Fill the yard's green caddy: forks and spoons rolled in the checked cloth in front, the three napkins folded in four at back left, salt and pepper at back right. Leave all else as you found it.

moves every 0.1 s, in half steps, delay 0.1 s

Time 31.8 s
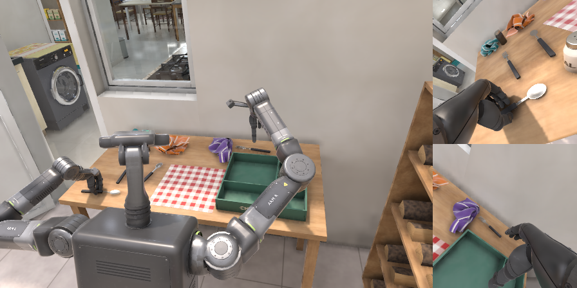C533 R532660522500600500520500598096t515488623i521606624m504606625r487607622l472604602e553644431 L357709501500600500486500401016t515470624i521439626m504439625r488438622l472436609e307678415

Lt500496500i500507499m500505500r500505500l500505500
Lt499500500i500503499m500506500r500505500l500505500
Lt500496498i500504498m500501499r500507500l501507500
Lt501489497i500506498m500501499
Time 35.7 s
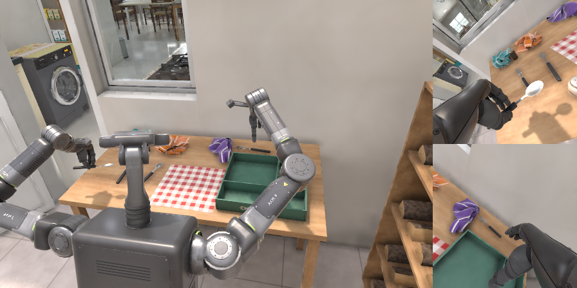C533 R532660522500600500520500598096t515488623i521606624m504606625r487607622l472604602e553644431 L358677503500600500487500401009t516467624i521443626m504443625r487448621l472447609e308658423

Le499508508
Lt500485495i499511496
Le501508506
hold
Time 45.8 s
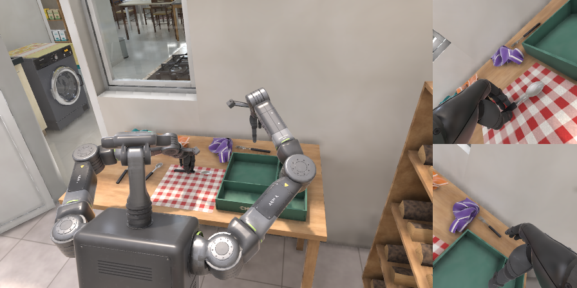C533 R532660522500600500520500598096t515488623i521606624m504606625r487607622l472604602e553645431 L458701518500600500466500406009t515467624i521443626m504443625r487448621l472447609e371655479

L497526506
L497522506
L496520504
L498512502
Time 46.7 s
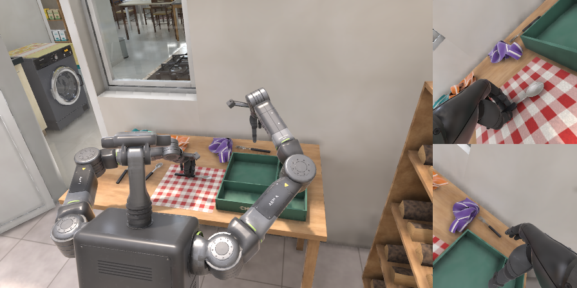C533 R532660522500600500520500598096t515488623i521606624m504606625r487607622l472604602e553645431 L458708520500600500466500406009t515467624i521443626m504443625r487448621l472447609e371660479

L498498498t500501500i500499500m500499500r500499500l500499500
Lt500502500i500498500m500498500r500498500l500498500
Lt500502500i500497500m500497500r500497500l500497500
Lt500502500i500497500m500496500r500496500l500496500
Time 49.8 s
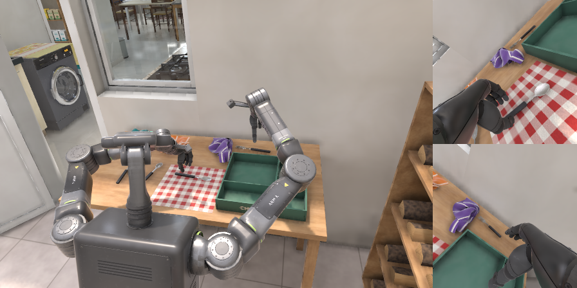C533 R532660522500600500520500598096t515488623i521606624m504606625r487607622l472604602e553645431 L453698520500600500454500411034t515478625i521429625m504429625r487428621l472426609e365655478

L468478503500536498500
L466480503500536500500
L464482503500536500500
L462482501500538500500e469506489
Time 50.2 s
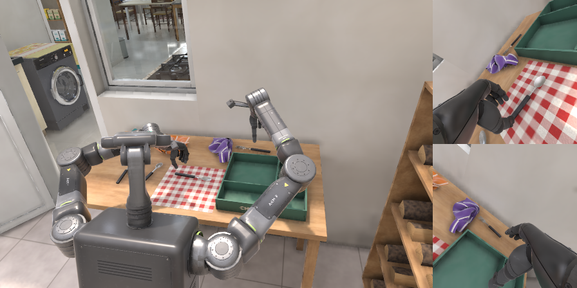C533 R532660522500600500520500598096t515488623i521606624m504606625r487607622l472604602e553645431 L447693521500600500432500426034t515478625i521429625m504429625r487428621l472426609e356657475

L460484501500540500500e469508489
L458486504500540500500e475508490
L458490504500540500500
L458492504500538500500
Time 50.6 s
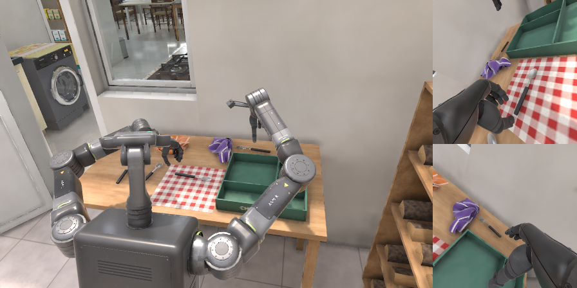C533 R532660522500600500520500598096t515488623i521606624m504606625r487607622l472604602e553645431 L439691522500600500416500446034t515478625i521429625m504429625r487428621l472426609e351658473

L456494502500538500500
L456496502500540500500
L458498504500540500500
L458500504500540500500
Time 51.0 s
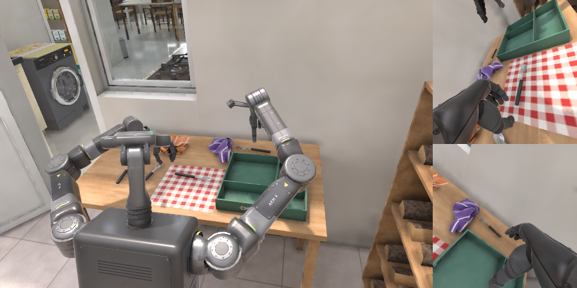C533 R532660522500600500520500598096t515488623i521606624m504606625r487607622l472604602e553645431 L431690523500600500405500470034t515478625i521429625m504429625r487428621l472426609e348661471

L458502504500538500500
L460504501500538500500
L462506501500538500500
L464506501500538500500
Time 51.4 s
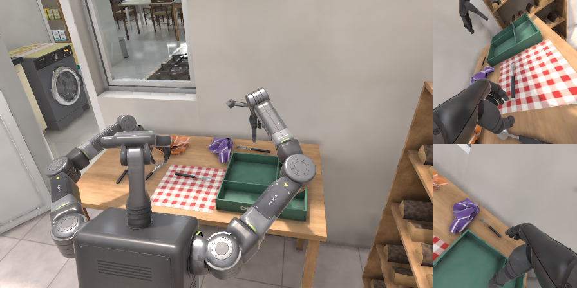C533 R532660522500600500520500598096t515488623i521606624m504606625r487607622l472604602e553645431 L424691524500600500400500492034t515478625i521429625m504429625r487428621l472426609e347663471

L464510501500536500500
L466512503500534502500e515502507
L468514503500534502500e517498509
L472514500500532500500
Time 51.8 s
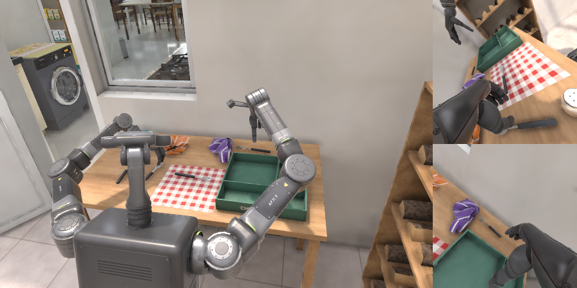C533 R532660522500600500520500598096t515488623i521606624m504606625r487607622l472604602e553645431 L416693524500600500402500519034t515478625i521429625m504429625r487428621l472426609e349665473

L474516500500530500500
L476518500500526500500
L480520500500520502500
L484520499500512502500
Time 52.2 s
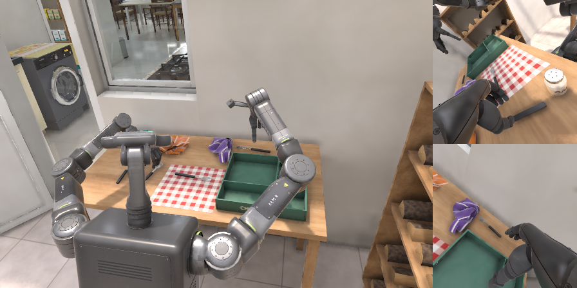C533 R532660522500600500520500598096t515488623i521606624m504606625r487607622l472604602e553645431 L412696525501600500407501536034t515478625i521429625m504429625r487428621l472426609e351666473

L488520499
L492520499500500500500
L494518499
L496514498
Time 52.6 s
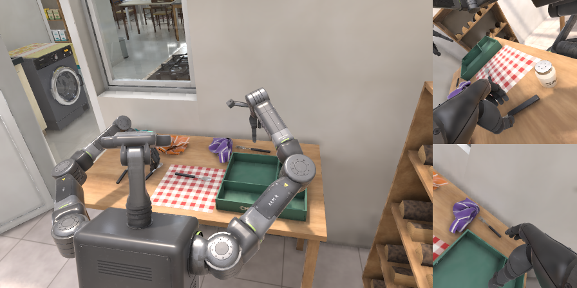C533 R532660522500600500520500598096t515488623i521606624m504606625r487607622l472604602e553645431 L409701525500600500409500541034t515478625i521429625m504429625r487428621l472426609e351668473

L498512498
hold
hold
hold
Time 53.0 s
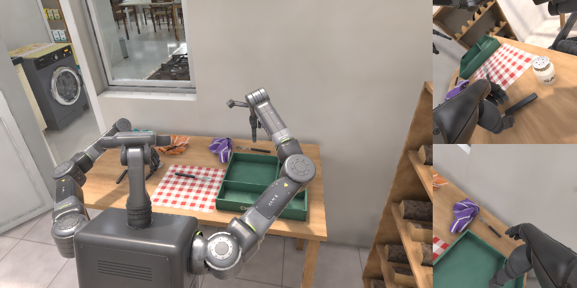C533 R532660522500600500521500598096t515488623i521606624m504606625r487607622l472604602e553645431 L409704525500600500409500541034t515478625i521429625m504429625r487428621l472426609e350669473

hold
hold
hold
L502496498
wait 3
L502510496t500496500i500503500m500502501r500502500l500503500
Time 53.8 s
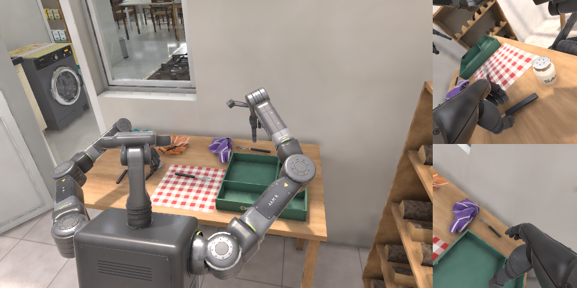C533 R532660522500600500520500598096t515488623i521606624m504606625r487607622l472604602e553645431 L409703525500600500409500541034t515478625i521429625m504429625r487428621l472426609e351669473

L501520492i500501500m500500501r500504500l500504500
L501528492t501492499i500503500m500501500
L499526492t500499500i500501500
L499518494t500496499i500503499m500503499
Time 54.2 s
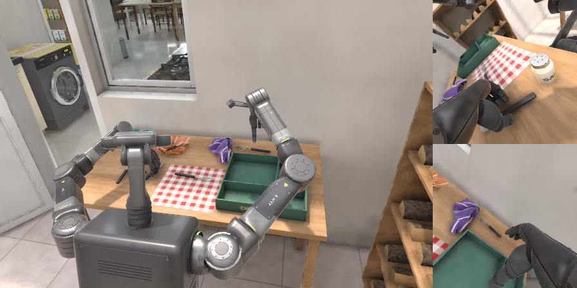C533 R532660522500600500520500598096t515488623i521606624m504606625r487607622l472604602e553645431 L409708524500600500409500541027t515472624i521431625m504430625r487431621l472430609e350671473

Lt500502500i500501500m500502500
L502498498t500498500i500501500m501500500
Lt500494499i500503500m501500500r500504500l500504500
Lt500497500i500503500m500504500l500505500
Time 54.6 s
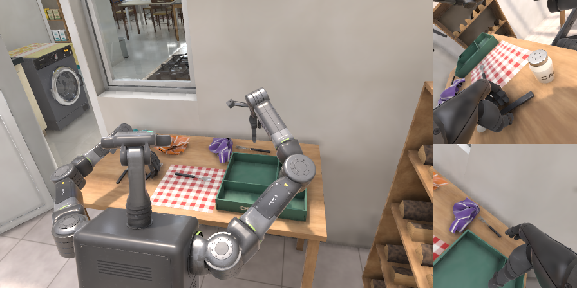C533 R532660522500600500520500598096t515488623i521606624m504606625r487607622l472604602e553645431 L409709524500600500409500541024t515472624i521433625m504431625r487432621l472430609e349672472

Lt500497500i500504500r500505500l500505500
Li500504501m500504501r500505500l500505500
Lt500498500i500504500m500505500r500505500l500505500
Lt500497500i500505500m500505500r500505500l500505500
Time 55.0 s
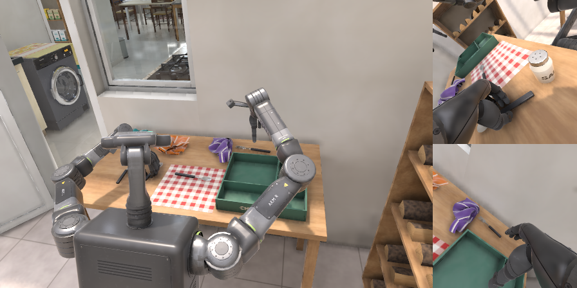C533 R532660522500600500520500598096t515488623i521606624m504606625r487607622l472604602e553645431 L409709524500600500409500541016t515468624i521437626m504436626r487438621l472437609e349672472

Li500506500m500506500r500505500l500505500
Lt500502500i500505500m500505500r500502500l501505500
Li500500499m500506500r500499500l501506500
Lt500496499i500503499m500500499r500501500l500503500
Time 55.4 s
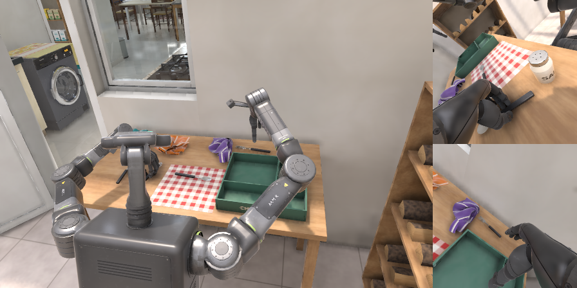C533 R532660522500600500521500598096t515488623i521606624m504606625r487607622l472604602e553645431 L410709524500600500409500541012t515469624i521442626m504442626r487442622l472443609e349672472

Lt500490498i500504499m500500499
Lt501485496i500507498
Lm500502499r500502499
Lm500503499
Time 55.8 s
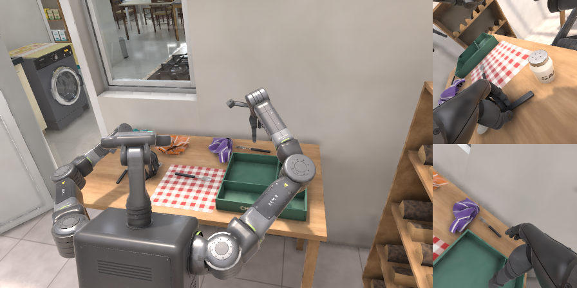C533 R532660522500600500520500598096t515488623i521606624m504606625r487607622l472604602e553645431 L409709524500600500409500541010t515466624i521442626m504441625r487443622l472445609e349672472

Lt501489497i499508498
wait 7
L500494498
L500490498
L500484498i500508497r501500500
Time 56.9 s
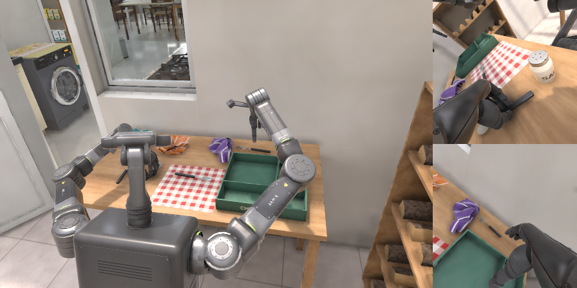C533 R532660522500600500520500598096t515488623i521606624m504606625r487607622l472604602e553645431 L409709524500600500409500541009t515467624i521442626m504442625r487444621l472445609e349672472

L500480498
L500478498
L502480498
L502482498
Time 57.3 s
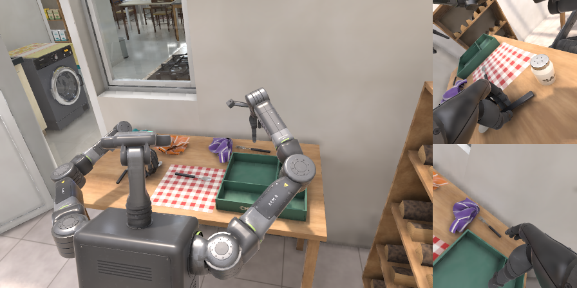C533 R532660522500600500520500598096t515488623i521606624m504606625r487607622l472604602e553645431 L409705524500600500409500541009t515467624i522443626m504442625r488444621l472445609e350671473

L504482496e506486503
L506480496
L508478495
L510478495
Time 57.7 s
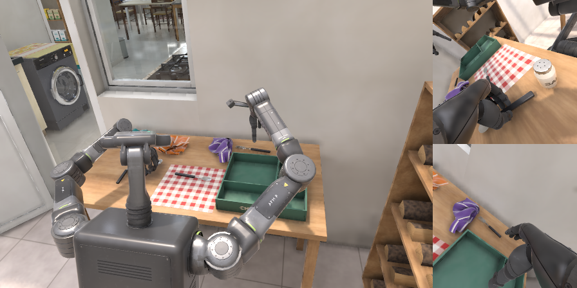C533 R532660522500600500520500598096t515488623i521606624m504606625r487607622l472604602e553645431 L410703524500600500409500541009t515467624i522443626m504442625r488444621l472445609e350669473

L514478495
L516478495
L520478494500496500500
L521478492500486500500
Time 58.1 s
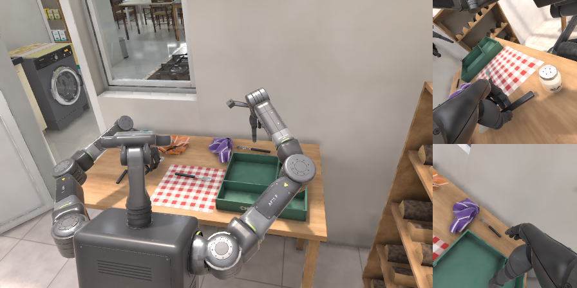C533 R532660522500600500521500598096t515488623i521606624m504606625r487607622l472604602e553645431 L413699523500600500409500540009t515467624i522443626m504442625r488444621l472445609e351667473

L525480492500476500500
L527482492500470500500
L529482491500466500500
L529484491500464498500
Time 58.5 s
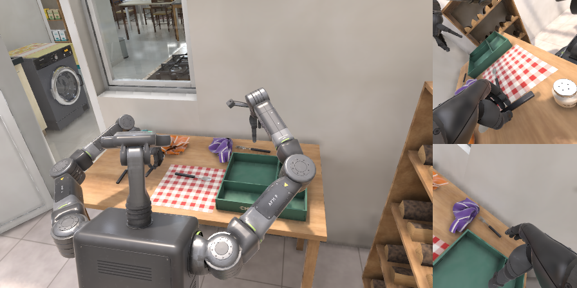C533 R532660522500600500520500598096t515488623i521606624m504606625r487607622l472604602e553645431 L419695522500600500403500523009t515467624i522443626m504442625r488444621l472445609e350666473

L531484491502464498500
L533486489502464500500e490488495
L535488489500462500500e494484497
L535490489500462500500
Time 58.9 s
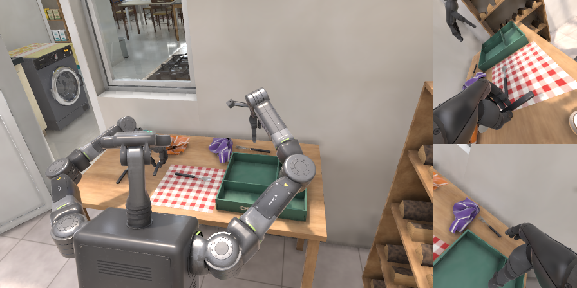C533 R532660522500600500521500598096t515488623i521606624m504606625r487607622l472604602e553645431 L425693520500600500400500498009t515467624i522443626m504442625r488444621l472445609e347664471

L537490491500462498500i499509496m500502499
L537492491500462500500
L537492489500460500500
L537494489500460500500
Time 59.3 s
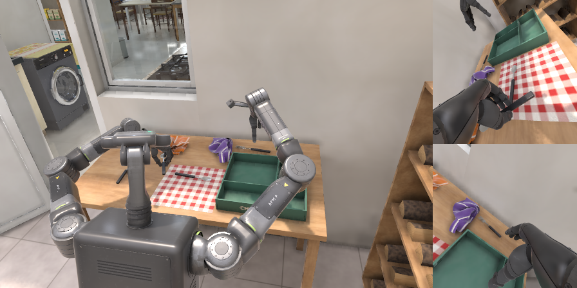C533 R532660522500600500520500598096t515488623i521606624m504606625r487607622l472604602e553645431 L432692519500600500404500473009t515467624i522443625m504441625r488444621l472445609e347662471

L537494489502460500500
L539496489502460500500
L539498489500460500500e521480508
L537498491500460498500e523476508
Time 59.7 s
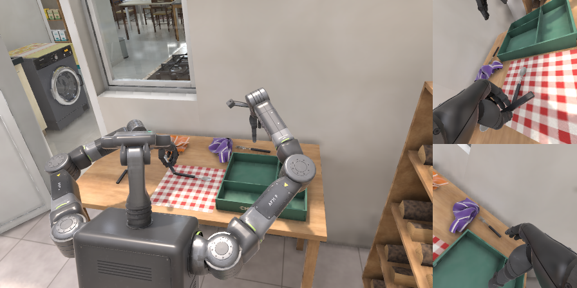C533 R532660522500600500520500598096t515488623i521606624m504606625r487607622l472604602e553645431 L439692518500600500413500452009t515467624i522443625m504441625r488444621l472445609e348659472

L537500491500460498500
L537502489500462500500
L535504489500462500500
L535502489500462500500
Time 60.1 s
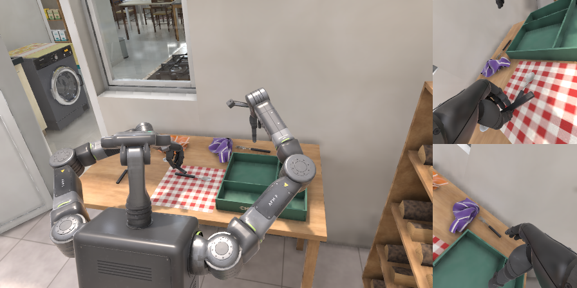C533 R532660522500600500520500598096t515488623i521606624m504606625r487607622l472604602e553645431 L446692516500600500428500431009t515467624i522443625m504441625r488444621l472445609e353655473

L533504491500462500500
L533506489500464500500
L531508491502466500500
L529508491502468500500
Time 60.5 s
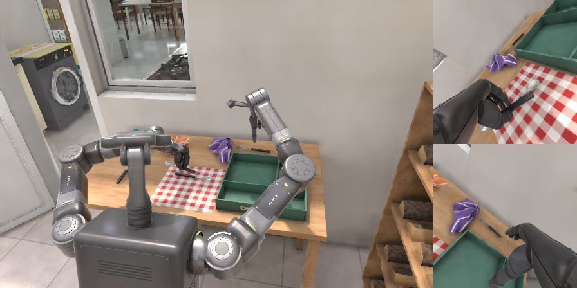C533 R532660522500600500520500598096t515488623i521606624m504606625r487607622l472604602e553645431 L453694514500600500449500414009t515467624i522443625m504441625r488444621l472445609e363652476

L527508492500468500500e549488510
L525510492500470500500t502488496i499508497
L523512492500474500500
L521514492
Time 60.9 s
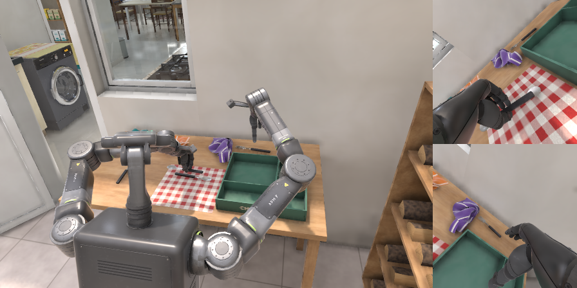C533 R532660522500600500520500598096t515488623i521606624m504606625r487607622l472604602e553645431 L458696513500600500465500406009t515467624i521443625m504441625r488444621l472445609e369651478

L518516495500494500500
L514516495
L512516495
L508514497
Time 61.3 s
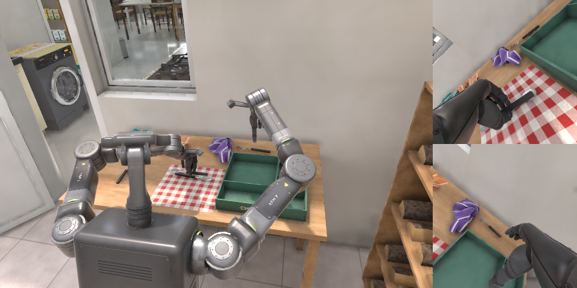C533 R532660522500600500520500598096t515488623i521606624m504606625r487607622l472604602e553645431 L462700512500600500470500405009t515467624i521443625m504441625r488444621l472445609e375652479

L504514498
L502512498
L500510498
L500506498
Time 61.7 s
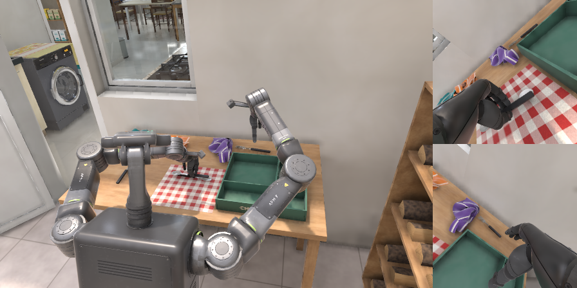C533 R532660522500600500520500598096t515488623i521606624m504606625r487607622l472604602e553645431 L463703512500600500470500405009t515467624i521443625m504441625r488444621l472445609e376654479

hold
hold
hold
L498504498
L498510498
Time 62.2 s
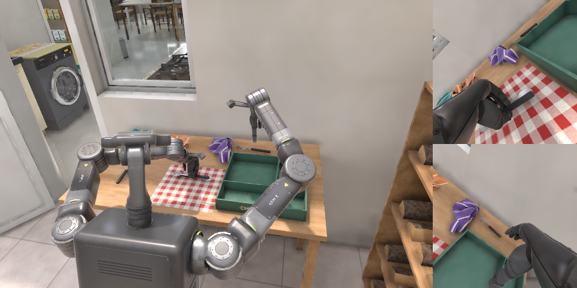C533 R532660522500600500520500598096t515488623i521606624m504606625r487607622l472604602e553645431 L463703512500600500470500405009t515467624i521443625m504441625r488444621l472445609e376654479

L498516498
L498514498
hold
L498502498
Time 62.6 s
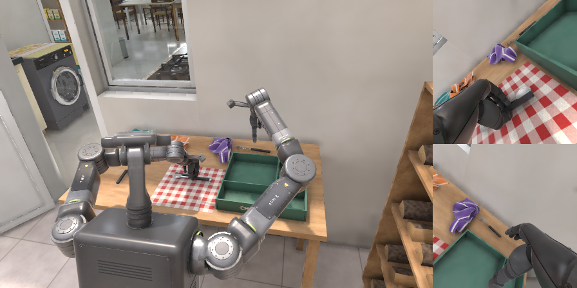C533 R532660522500600500521500598096t515488623i521606624m504606625r487607622l472604602e553645431 L463706512500600500470500405009t515467624i521443625m504441625r488444621l472445609e376656480

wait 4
L498498500
hold
hold
hold
Lt502494499i499504499m500501500
Lt500499500i500501500m500501500
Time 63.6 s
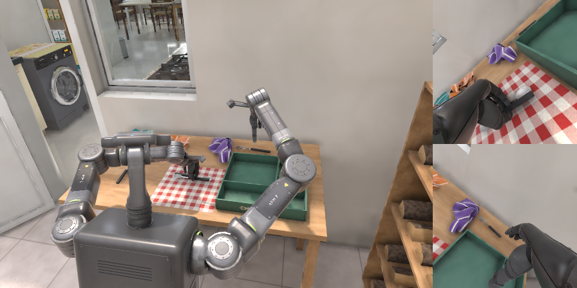C533 R532660522500600500520500598096t515488623i521606624m504606625r487607622l472604602e553645431 L463706512500600500470500405009t515467624i521443625m504441625r488444621l472445609e376656480

Lt500501500i500499500m500499500r500499500l500499500
Lt500501500i500499500m500498500r500498500l500498500
Lt500502500i500498500m500497500r500497500l500497500
Lt500505500i500494500m500494500r500492500l501494500
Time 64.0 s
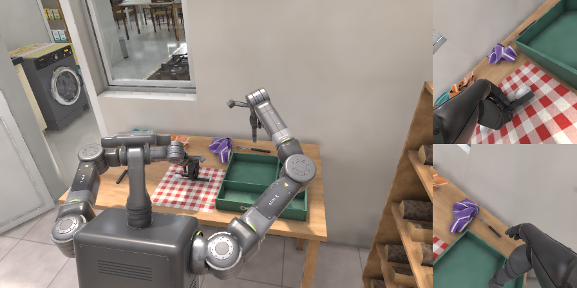C533 R532660522500600500520500598096t515488623i521606624m504606625r487607622l472604602e553645431 L463706512500600500470500405012t515468624i521442625m504440626r488443621l472444609e376656480

Lt500508500i500490500m500491500r500491500l501489500
L498498498t500506500r500491500l500490500
Lt500503500l500492500
Ll500494500
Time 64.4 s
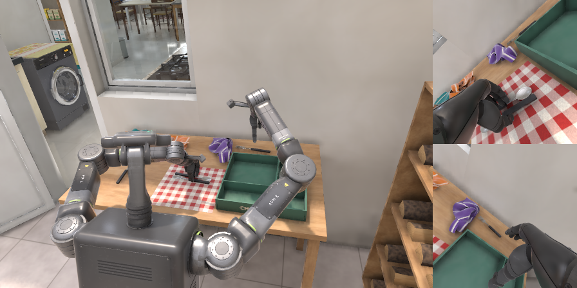C533 R532660522500600500520500598096t515488623i521606624m504606625r487607622l472604602e553645431 L463706512500600500470500405028t515475624i521433626m504432626r488433621l473434609e376656480

hold
Lr499499500
hold
hold
hold
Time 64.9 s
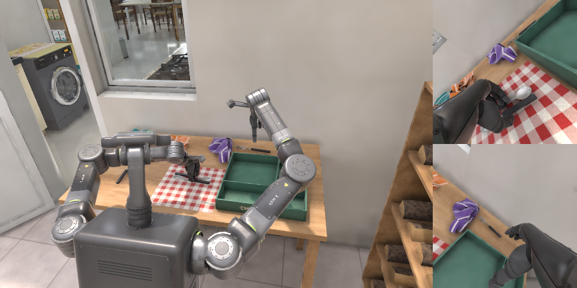C533 R532660522500600500520500598096t515488623i521606624m504606625r487607622l472604602e553645431 L463707512500600500470500405030t515476624i521431626m504431626r487430621l473428609e375656480

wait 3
L496488498e502492500
L494478499e498484498
L488470501
L484466501
L476466504500502500500
